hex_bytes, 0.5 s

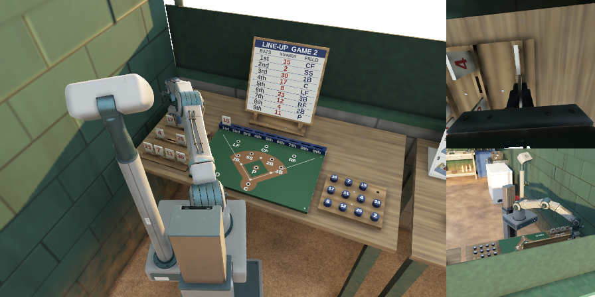R -290 1123 1322, 0 100 0, 41 0 91, 5. Base. Camera 1990, -4 71 70, 100 5 0

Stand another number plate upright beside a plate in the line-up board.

6A180939E800800800FFE800800800
